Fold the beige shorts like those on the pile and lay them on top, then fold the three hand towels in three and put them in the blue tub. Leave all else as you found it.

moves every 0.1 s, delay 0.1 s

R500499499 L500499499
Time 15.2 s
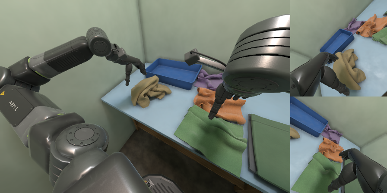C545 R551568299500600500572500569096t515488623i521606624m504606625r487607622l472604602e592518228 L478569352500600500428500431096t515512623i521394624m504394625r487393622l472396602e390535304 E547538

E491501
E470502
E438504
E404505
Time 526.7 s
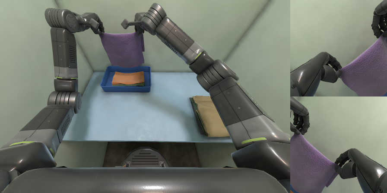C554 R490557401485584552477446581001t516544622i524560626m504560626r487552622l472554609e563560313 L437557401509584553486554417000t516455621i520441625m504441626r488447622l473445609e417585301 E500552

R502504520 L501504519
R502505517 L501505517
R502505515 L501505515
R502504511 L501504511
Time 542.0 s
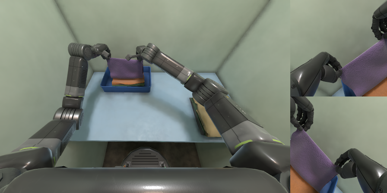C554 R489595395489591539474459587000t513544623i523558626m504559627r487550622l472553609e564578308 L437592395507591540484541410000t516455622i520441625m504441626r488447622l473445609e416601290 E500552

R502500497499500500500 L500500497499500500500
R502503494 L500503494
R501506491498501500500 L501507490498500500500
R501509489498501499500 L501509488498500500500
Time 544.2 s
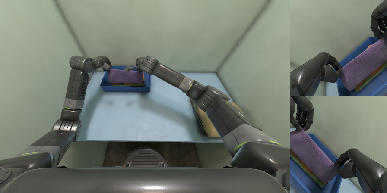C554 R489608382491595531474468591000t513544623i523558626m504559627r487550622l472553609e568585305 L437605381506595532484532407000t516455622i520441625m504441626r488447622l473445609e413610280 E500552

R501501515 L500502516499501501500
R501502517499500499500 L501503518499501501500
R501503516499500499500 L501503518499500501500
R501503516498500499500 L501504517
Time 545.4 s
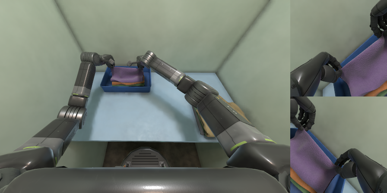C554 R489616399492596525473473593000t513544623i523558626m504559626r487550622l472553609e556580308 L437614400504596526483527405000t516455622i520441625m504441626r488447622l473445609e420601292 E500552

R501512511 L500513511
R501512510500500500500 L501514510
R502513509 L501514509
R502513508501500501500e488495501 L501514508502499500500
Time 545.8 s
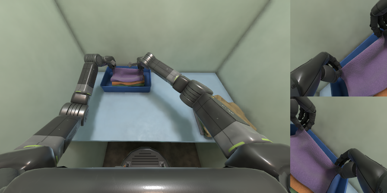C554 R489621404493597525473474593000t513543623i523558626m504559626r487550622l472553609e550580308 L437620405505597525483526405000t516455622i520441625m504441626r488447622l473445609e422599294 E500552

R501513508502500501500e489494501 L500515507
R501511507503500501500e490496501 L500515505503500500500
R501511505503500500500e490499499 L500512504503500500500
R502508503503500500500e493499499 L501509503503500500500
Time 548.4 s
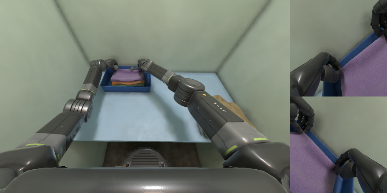C554 R489630411491593534474464590000t513544623i523558626m504559626r487550622l472553609e543577308 L437630413506595532484533407000t516455622i520441625m504441626r488447622l473445609e426596297 E500552

hold
R501498498t506526487i497481492m500488495r500501500 L500498499t503478489i500518493m501509496
Rt504513494i498489495m500493496r500504500l500503500 Lt501491496i501510496m501505497r500497500l500497500
R502497498t503496500i499499498m500499498r500507500l500508500 L500497499t500506501i501502499m500500499r500494500l500494500
Rt503492501i500499499m500499499r500507500l501506500 Lt499511503i501499500m500499500r500493500
R502497498500500501500t503486502i500504499m500504499r500507499l500509500 L501497499t498515503i500496500m500496500r500492500l500493500
Rt502490502i500503500m500502500r500505500l500504500 L502497499t499512502i500496500m500497500r500496500
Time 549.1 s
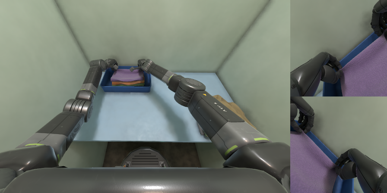C554 R489629411491593534474464590005t514539623i521559625m504559625r487556622l472559609e543577308 L437630413506595532484533407004t516460622i521441625m504441625r488442622l473440609e426596297 E500552

Rt501490501i500508500m500507500r500508500l500508500 L502497499t500509500i500494500m500494500r500494500l500493500
R500498498t500498500i500503500m500502500r500504500l500504500 L502497498t500501500i500499500m500498500r500498500l500497500
R501497498t499495499i500506500m500507500r500508500l500508500 L501497498t500504500i500495500m500494500r500494500l500494500
Rt499500499i500501500m500502500r500503500l500502500 Lt500502500i500497500m500497500r500497500l500497500
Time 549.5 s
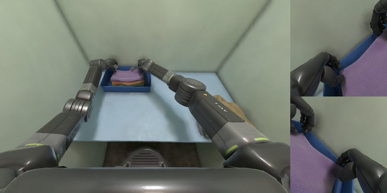C554 R489629411490593534475464590022t516528625i521565625m504564625r487564622l472566609e544577308 L437629413506595532484533407022t515472624i521435625m504435625r488435622l473433609e426596297 E500552

R501497498t500494500i500506500m500507500r500507500l500507500 L501497499t500506500i500493500m500494500r500493500l500493500
Rt500498500i500502500m500502500r500502500l500502500 Lt500502500i500498500m500498500r500498500l500498500
R501497498t500493500i500507500m500507500r500507500l500507500 L501497499t500506500i500494500m500494500r500493500l500494500
Rt500495500 Lt500505500
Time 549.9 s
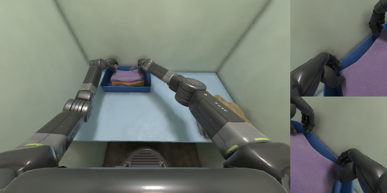C554 R489629411490593534474464590030t515524624i521569625m504570625r487570622l472572609e544577308 L437629413506595532484533407031t515476624i521430625m504430625r488430622l473428609e426596297 E500552

Lr500496500
hold
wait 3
R501498498
R502498497
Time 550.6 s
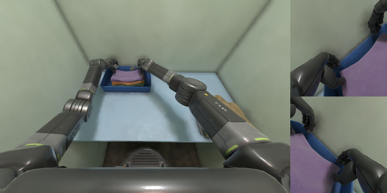C554 R489628411490593534474464590040t515520624i521574625m504574625r487575622l472577609e544577309 L437629413506595532484533407040t515481624i521426625m504426625r488425622l473424609e426596297 E500552

hold
hold
hold
R500493498t500498500i500502500m500501500r500501500l500502500 L501492498t500501500i500498500m500498500r500499500l500498500
R500486498t500497500i500503500m500502500r500502500l500503500 L501485498500499501500t500502500m500497500r500498500l500497500
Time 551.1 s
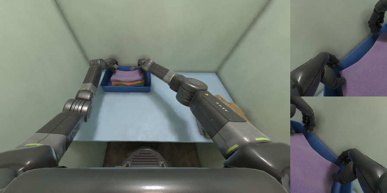C554 R490628411490593534475464590040t515520624i521574625m504574625r487575622l472577609e545577309 L437629413506595532484533407040t515481624i521426625m504426625r488425622l473424609e426596297 E500552

R501478498t500496500i500504500m500504500r500504500l500504500 L501477498t500504500i500496500m500496500r500496500l500496500
R502474497t500498500i500502500m500502500r500502500l500502500e511487505 L502472497t500503500i500498500m500498500r500498500l500498500
R502472496t500495500i500505500m500505500r500505500l500505500 L502470496t500505500i500495500m500495500r500495500l500495500
R502472494t500498500i500502500m500502500r500502500l500502500 L501471494t500502500i500498500m500498500r500498500l500498500
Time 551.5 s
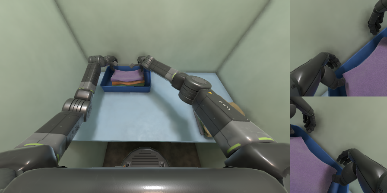C554 R489621411490593534475464590046t515516624i521577625m504578625r487578622l472580609e548574310 L437621412505595532484532407046t515484624i521423625m504422625r488422622l473420610e425595298 E500552

R503474491t500494500i500506500m500506500r500506500l500506500 L501474491501500500500t500506500i500494500m500494500r500494500l500494500
R505474488t500498500i500502500m500502500r500502500l500501500 L502474487t501502500i500498500m500499500r500498500l500499500
R506475484501500500500t500493500i500506500m500506500r500506500l501503500 L503476483502501500500t501507500i500494500m500494500r500493500l500497500
R507476482t500498500i500501500m500502500r500502500 L502476481t500502500i500498500m500499500r500498500
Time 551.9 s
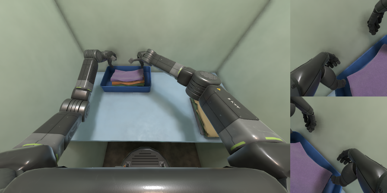C554 R490611408490593535475464590056t515512624i521582625m504582625r487583622l472585609e556570311 L438611410505594533484533407056t515488624i521418625m504418625r487417622l473415610e423596297 E500552

R508477480501500501500t500493500i500506500m500507500r500507500l500506499 L502477480502500499500t500507500i500493500m500493500r500493500l500493499
R508478480501499501500t501498500i500502500m500502500r500502500l500503500 L502478479502500499500t500502500i500498500m500498500r500499500l500497500
R508479480502499501500t501493500i500507500m500507500r500507500l500503500e523493498 L502479479502500500500t500507500i500494500m500493500r500494500l500494498
R508479480t500498500i500502500m500501500r500501500 L502480479502500500500t500502500i500499500m500498500r500498500l500499500
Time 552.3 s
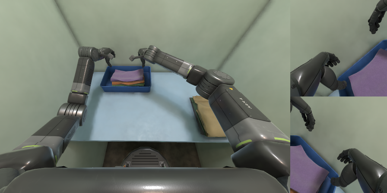C554 R493603401489593536475462589066t515507624i521587625m504588625r487588622l472590609e566569311 L438602402506593536484536408066t515493624i521412625m504413625r487412622l473410609e420599293 E500552

R508479480501500500500t500493500i500507500m500507500r500507500l500506498 L503479480502500499500t500507500i500493500m500493500r500493500l500494498
R508481480501500500500t500498500i500502500m500502500r500502500l500504499 L502481479502500499500t500502500i500498500m500498500r500498500l499497499
R509481480502500501500t500493500i500507500m500507500r500507500l500508497 L502480479503500500500t500507500i500493500m500493500r500493500l499494497
R509481480503500501500t500498500i500502500m500502500r500502500l500503499 L502481479503500500500t500502500i500498500m500498500r500498500l500497499
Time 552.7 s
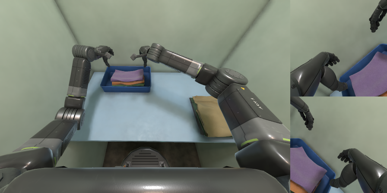C554 R496595394489592538475460588077t515501624i521593625m504593625r487593622l473593608e574566310 L439595395506592539485539409077t515499624i521407625m504407626r487407622l473406608e417602290 E500552

R510481479503500501500t500493500i500507500m500507500r500507500l500506497 L503482478503500499500t500507500i500492500m500493500r500493500l500493497
R510482478503500501500t500498500i500502500m500502500r500502500l500502499 L502482477503501499500t500503500i500497500m500497500r500497500l500496498e497508493
R511483478503500501500t500493499i499506500m500507500r500507500l500505497 L502483476504501499500t500507499i500494500m500493500r500493500l499494497e497508492
R511484478503500501500t500497500i499502500m500503500r500503500l499503498 L502483476504500499500t500503500i499498500m500497500r500497500l500497499
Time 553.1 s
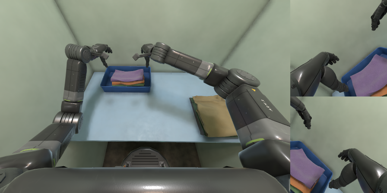C554 R499588386487590542475456586088t515495624i522599625m504598626r487599622l473597606e582566308 L439588387507590543485544411089t515505625i522401625m504402626r487401622l473401605e415604287 E500552

R511485479503500501500t500494499i500505499m500507500r500507500l499506497 L502485478504500499500t500506499i500495499m500494500r500494500l499494497
R509488481503500501500t500498500i500501500m500502500r500502500l499504498e515496494 L502488480503500500500t500502500i500499500m500498500r500498499l500498499
R508491485503500500500t500497499i500504499m500504500r501504499l499506497 L501491485503500500500t500503499i500496499m500496500r500496499l500497498
R505493490502500500500 L501493489
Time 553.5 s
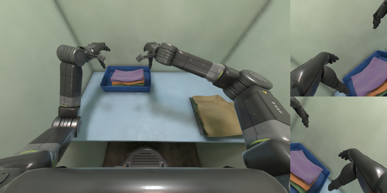C554 R503582378486588546476452584096t515490624i521603625m504604626r487605622l472601604e589565305 L440582378508587548485549414096t515510624i521396625m504396626r487395622l472397603e413607283 E500552

R503496494 L501496494r500498500
Rr500501500
Rt500499500
L500499499
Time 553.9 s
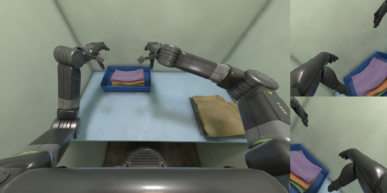C554 R504581376486587548476450583096t515488623i521605624m503606626r488607621l472604602e591564304 L440581376508587549485550415096t515512623i521395624m504394626r487393621l473399604e413608282 E500552

hold
hold
hold
R500499500
hold
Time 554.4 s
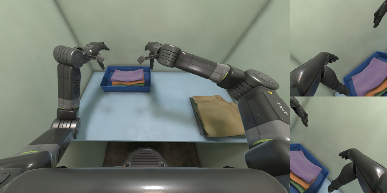C554 R504581376486587548476450583096t515488623i521605624m503606626r488607621l472604602e591564304 L440581376508587549485550415096t515512623i521395624m504394626r487393621l473399604e412608282 E500552

hold
R500499499
hold
hold
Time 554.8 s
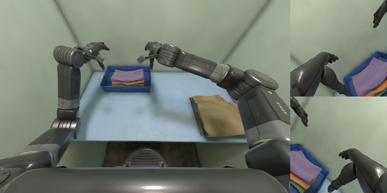C554 R504581376486587548476450583096t515488623i521605624m503606626r488607621l472604602e591564304 L440581376508587549485550415096t515512623i521395624m504394626r487393621l473399604e412608282 E500552

hold
hold
hold
hold
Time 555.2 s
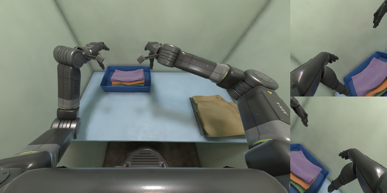C554 R504581376486587548476450583096t515488623i521605624m503606626r488607621l472604602e590564304 L440581376508587549485550415096t515512623i521395624m504394626r487393621l473399604e412608282 E500552

done
